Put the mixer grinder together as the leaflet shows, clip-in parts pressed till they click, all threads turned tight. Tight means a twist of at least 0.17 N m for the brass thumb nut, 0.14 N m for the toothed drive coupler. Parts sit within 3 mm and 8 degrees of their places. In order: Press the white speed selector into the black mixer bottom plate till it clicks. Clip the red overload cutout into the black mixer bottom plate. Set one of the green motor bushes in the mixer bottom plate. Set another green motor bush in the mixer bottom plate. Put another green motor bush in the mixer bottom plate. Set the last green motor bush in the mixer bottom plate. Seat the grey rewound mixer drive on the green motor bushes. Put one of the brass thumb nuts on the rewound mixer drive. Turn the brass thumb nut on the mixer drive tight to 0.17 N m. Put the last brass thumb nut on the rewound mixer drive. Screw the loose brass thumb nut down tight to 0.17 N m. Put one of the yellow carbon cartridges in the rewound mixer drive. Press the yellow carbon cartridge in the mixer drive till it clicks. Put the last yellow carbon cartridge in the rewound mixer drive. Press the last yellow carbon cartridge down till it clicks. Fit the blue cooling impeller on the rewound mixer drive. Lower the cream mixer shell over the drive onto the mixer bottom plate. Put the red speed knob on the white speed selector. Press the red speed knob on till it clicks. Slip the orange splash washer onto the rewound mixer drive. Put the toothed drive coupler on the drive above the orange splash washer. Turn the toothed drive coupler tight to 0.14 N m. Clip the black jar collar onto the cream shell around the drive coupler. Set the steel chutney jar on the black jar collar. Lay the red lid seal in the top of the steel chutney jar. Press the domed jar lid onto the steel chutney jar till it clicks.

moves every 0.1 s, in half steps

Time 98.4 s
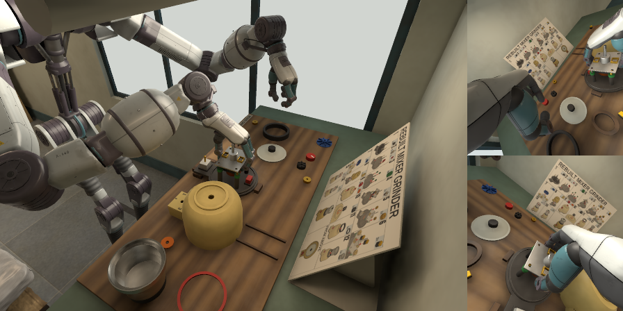C538 R495630411496600499590504456063t522517653i534602654m509597654e384596352 L538605461500600500449500586013t524465633i526418636m509445592e465607560

hold
hold
hold
hold
R498492499
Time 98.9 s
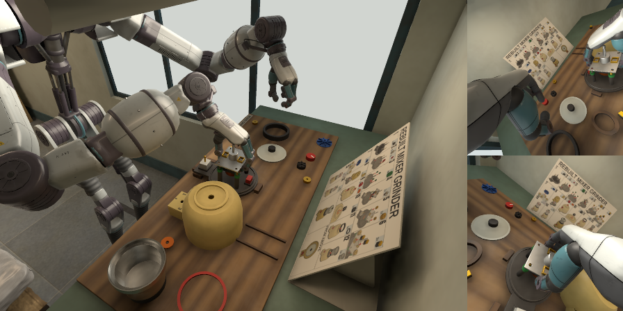C538 R495630411495600499590504456061t522518653i534602654m509597654e384597352 L538606461500600500449500586013t524465633i526418636m509445592e465608560

R500486500
R500482500
R500478500
R500480500e505490496
Re502492497
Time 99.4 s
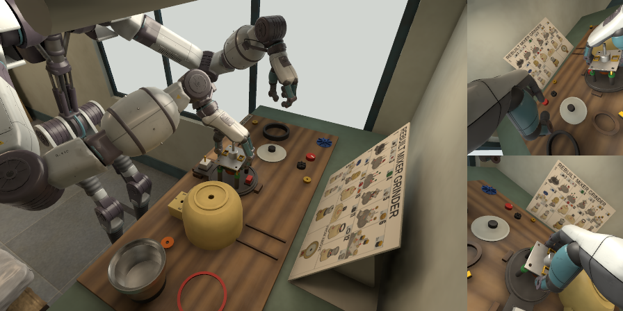C538 R495628411495600499590504456061t522518653i534602654m509597654e385596352 L538605461500600500449500586013t524465633i526418636m509445592e465608560

R499492502
Rt502515499i499491500m500492498
hold
hold
hold
R498496499497500496500
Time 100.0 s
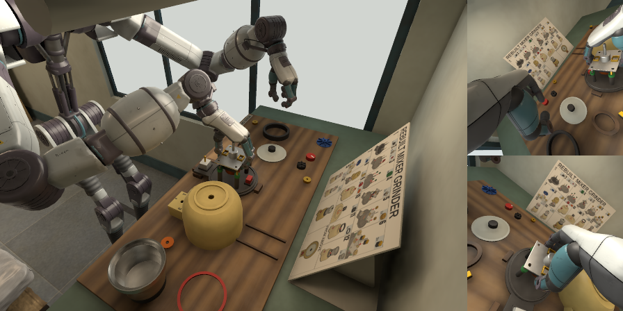C538 R495628411495600499590504456062t523517653i534602655m509597654e385596352 L538605461500600500449500586013t524465633i526418636m509445592e465607560

R497500498497500494500
R497504498
R498502499
R499504502
R499504502
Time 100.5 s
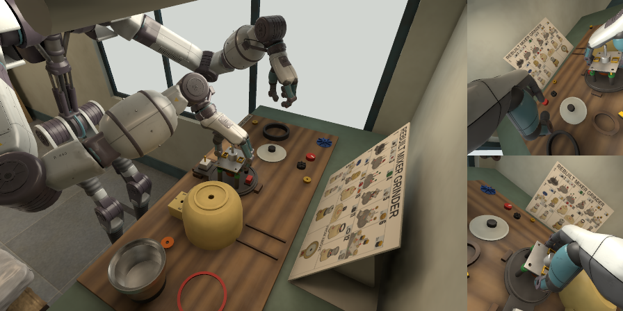C538 R495630410498600498590501456062t523518653i534602655m509597654e383597352 L538605461500600500449500586013t524465633i526418636m509445592e465607560

hold
R497502501
hold
hold
hold
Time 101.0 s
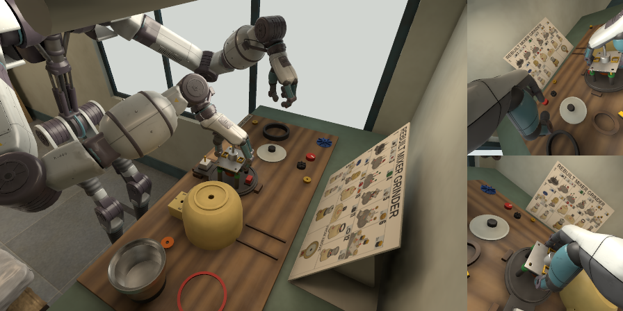C538 R495630410498600498590501456060t523519653i534602655m509596654e383597352 L538606461500600500449500586013t524465633i526418636m509445592e465608560

R500494500
R500488500
R500482500t500515498
R500478500
Re505488496
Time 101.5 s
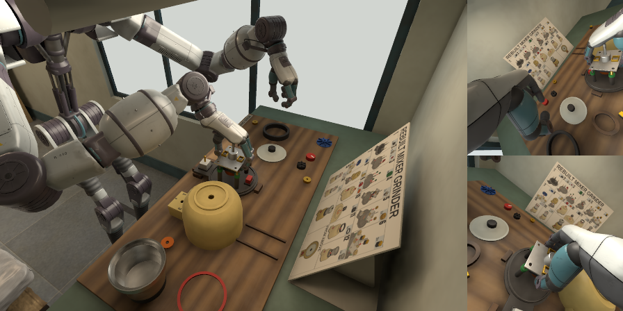C538 R495629410498600498590501456060t523519653i534602655m509596654e383597352 L539605461500600500449500586013t524465633i526418636m509445592e465608560

hold
hold
hold
R501494503498500495500
R500498504498498492500
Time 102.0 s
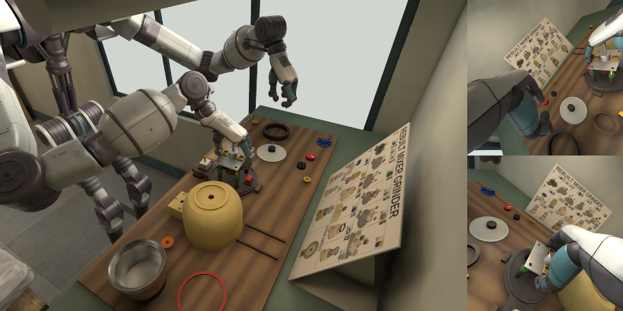C538 R495629410500600497590499456060t523519653i534602655m509596654e383596351 L539605461500600500449500586013t524465633i526418636m509445592e465607560

R497502505
R499502502
R499504502
R499504502
R497500501
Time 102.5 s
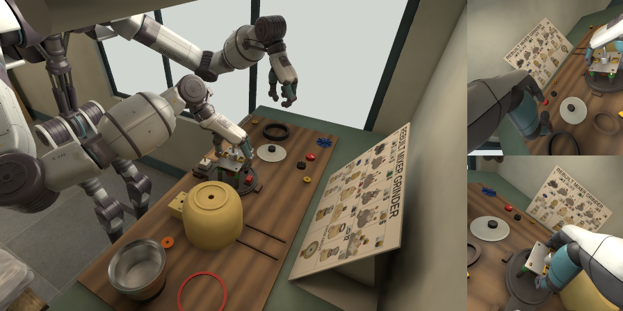C538 R495631411501600497590497457059t522520653i534602655m509596654e382597351 L538605461500600500449500586013t524465633i526418636m509445592e465607560

hold
hold
Rt499513499
hold
R500496500
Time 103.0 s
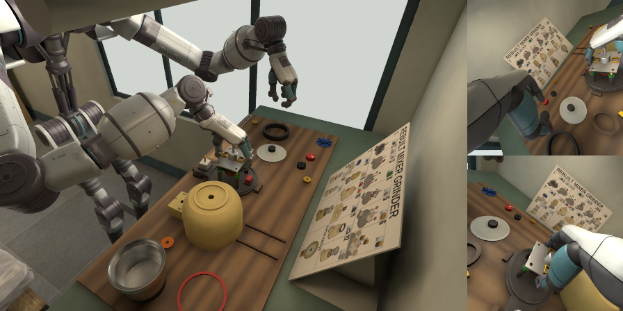C538 R495631411501600497590497457058t521521653i534602655m509596654e382598351 L538606461500600500449500586013t524465633i526418636m509445592e465608560

R500490500
R500486500
R500480500
R500478500
hold
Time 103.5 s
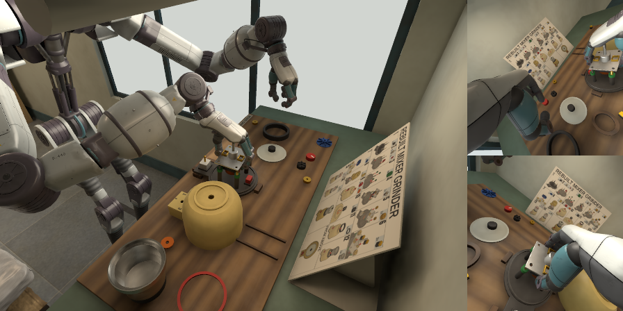C538 R495629411501600497590497457059t521520653i534601655m509596654e382597351 L539605461500600500449500586013t524465633i526418636m509445592e465607560

hold
R499494502
Rt502514498m499494499
hold
hold
R500496500499502497500
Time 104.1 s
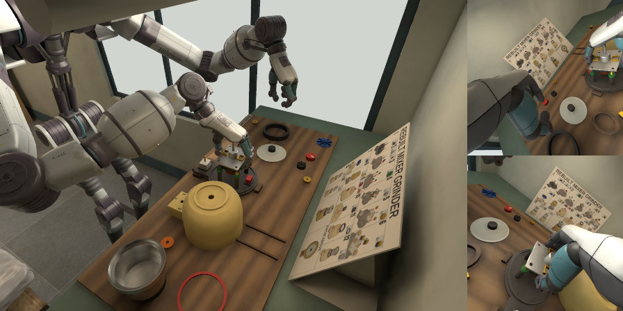C538 R495629411501600497590497457058t522520653i534602655m509596654e382597351 L538605461500600500449500586013t524465633i526418636m509445592e465607560

R500498500498502495500
R500502500497502496500
R500502500e499500497
R499504502e499498497
R497504501e497500498
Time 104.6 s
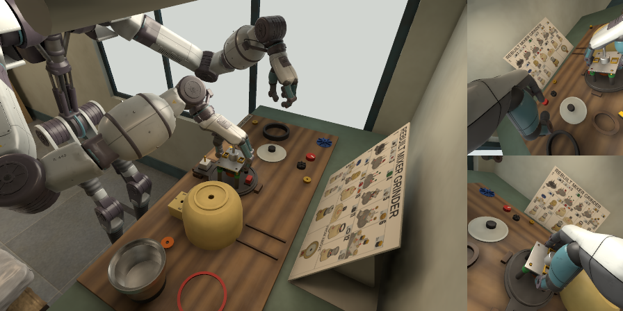C538 R496631411503600496590495456058t522520653i534602655m508596654e382598351 L538605461500600500449500586013t524465633i526418636m509445592e465608560

R497500501e498500499
Re498500499
hold
hold
hold
R499492502
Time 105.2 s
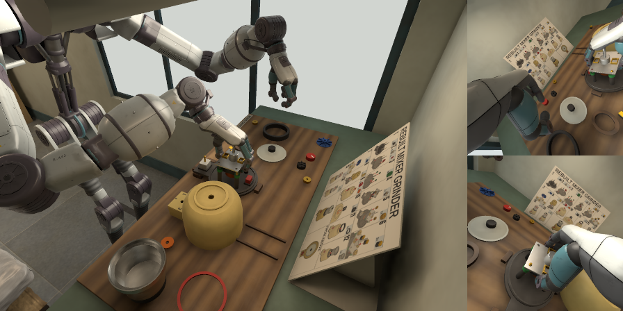C538 R496632411503600495590495456058t522521653i534602655m508596654e382598351 L538606461500600500449500586013t524465633i526418636m509445592e465607560

R500488500
R500482500t500513498i499491499
R500478500
hold
hold
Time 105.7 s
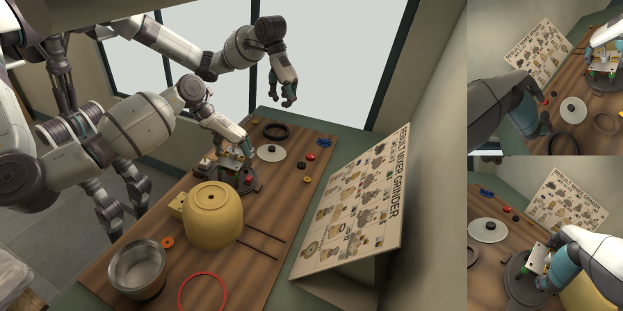C538 R496630411503600496590495456058t522521652i533601654m508596654e382597351 L538605461500600500449500586013t524465633i526418636m509445592e465607560

R497494501
hold
hold
hold
R496494503501498498500
R494496503502498497500
